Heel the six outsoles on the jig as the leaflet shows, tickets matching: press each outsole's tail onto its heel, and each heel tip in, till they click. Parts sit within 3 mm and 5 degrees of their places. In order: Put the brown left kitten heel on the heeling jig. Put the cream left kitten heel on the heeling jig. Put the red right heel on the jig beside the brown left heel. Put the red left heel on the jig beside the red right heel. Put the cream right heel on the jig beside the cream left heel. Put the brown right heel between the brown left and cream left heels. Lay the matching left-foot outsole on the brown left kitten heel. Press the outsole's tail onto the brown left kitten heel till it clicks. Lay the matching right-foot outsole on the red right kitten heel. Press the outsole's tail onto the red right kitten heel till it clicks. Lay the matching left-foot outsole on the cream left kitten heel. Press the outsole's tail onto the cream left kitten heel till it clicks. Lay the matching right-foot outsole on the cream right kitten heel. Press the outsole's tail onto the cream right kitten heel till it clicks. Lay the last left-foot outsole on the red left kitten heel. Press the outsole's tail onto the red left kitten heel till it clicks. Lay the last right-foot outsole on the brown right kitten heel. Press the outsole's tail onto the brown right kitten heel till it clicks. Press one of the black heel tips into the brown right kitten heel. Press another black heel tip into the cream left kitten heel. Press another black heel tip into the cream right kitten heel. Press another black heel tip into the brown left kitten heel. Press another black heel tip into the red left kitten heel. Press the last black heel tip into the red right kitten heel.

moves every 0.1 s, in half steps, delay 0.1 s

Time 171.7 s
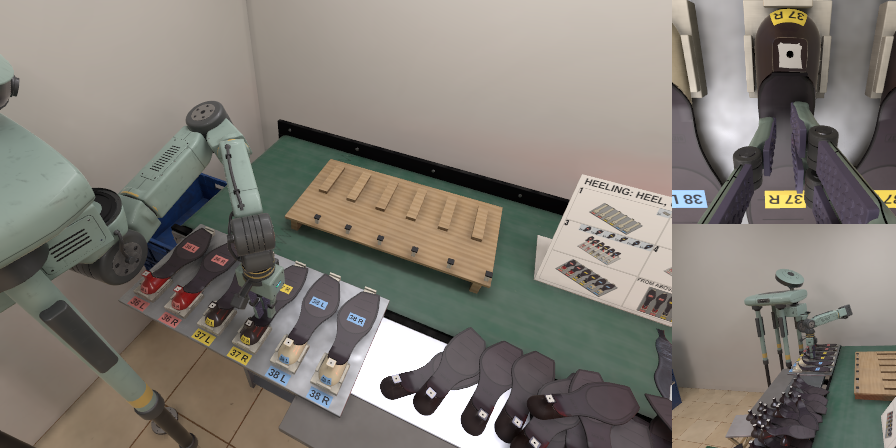C545 R466678359499600499409499542012e429611441

hold
hold
hold
R504512499
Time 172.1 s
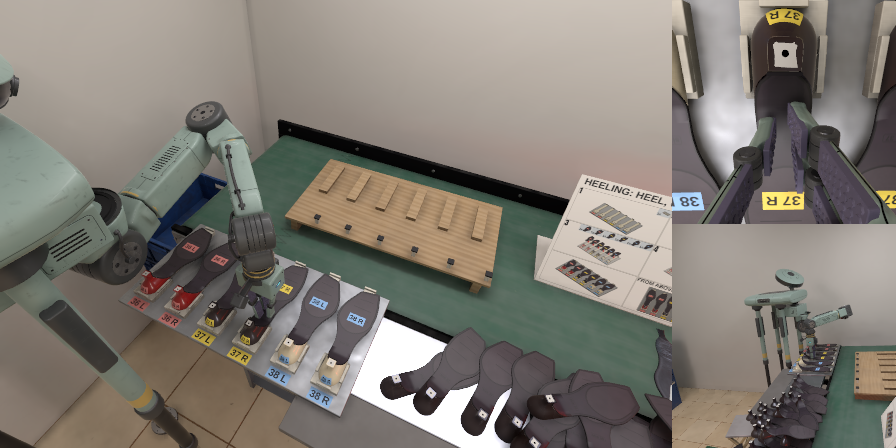C545 R465678359498600499409498542012e429611442

R504498499501500496518
R502474499
R504446501
R518430509
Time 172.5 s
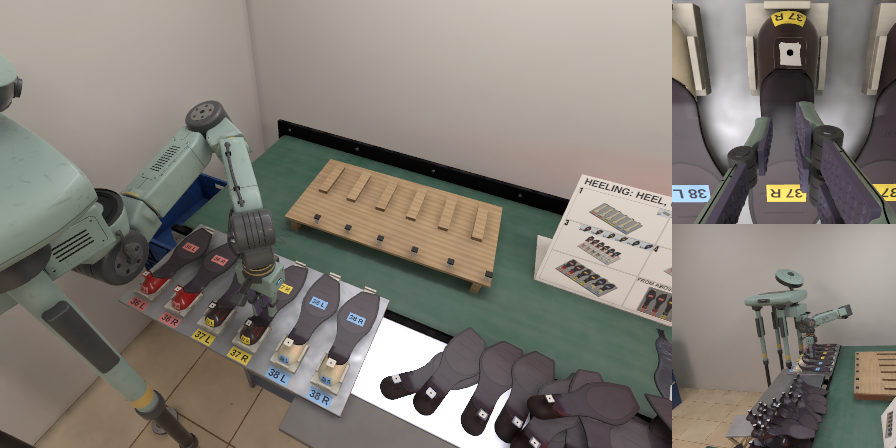C545 R466676359499600499410499543018e428611441

R540432521
R566450534500498500500
R584472544
R593486549e519500490
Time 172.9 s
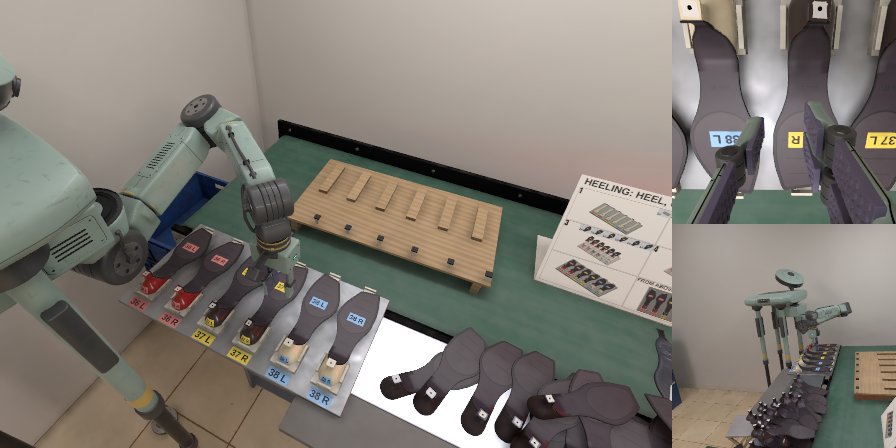C545 R474662363500600499409500542032e427607441

R595492549
R596496552502498499500
R596500552
R595502549
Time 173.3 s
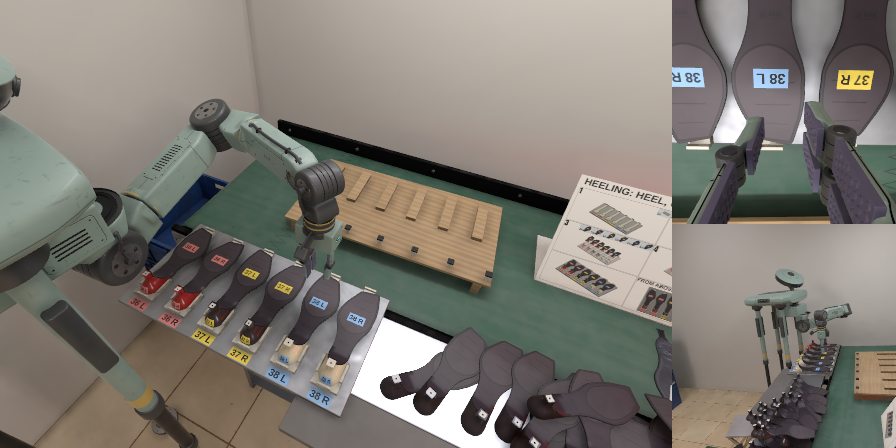C545 R497660376499600499409499541032e432608439

R596502552e539506479
R596500552e539506477
R596500552e544508472
R599502550501498498500e548508467
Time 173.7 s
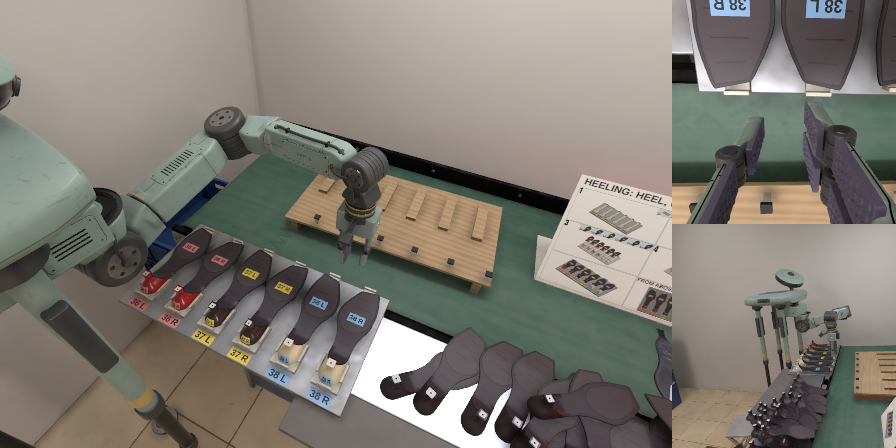C545 R518660387499600499409499541032e441610434

R597502550e551508462
R595502549e553510456
R597506550e557512447
R596512552e562514436
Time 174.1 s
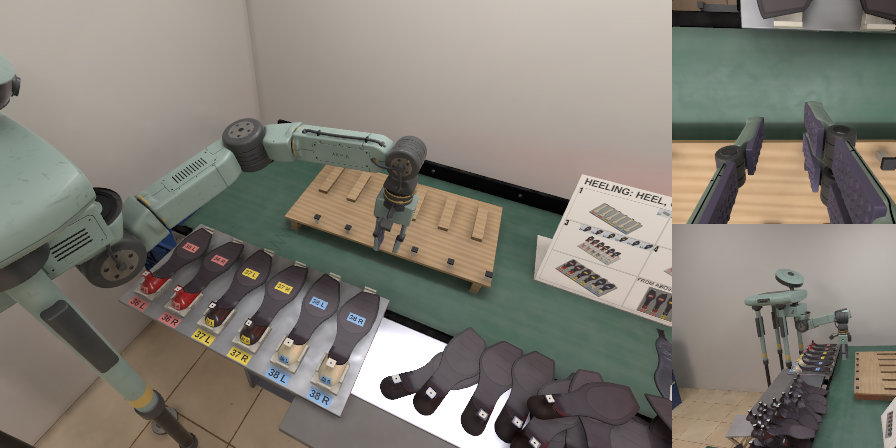C545 R539660397498600499408499540032e453613425

R593518549503498497500
R569526537
R544530522
R524520512
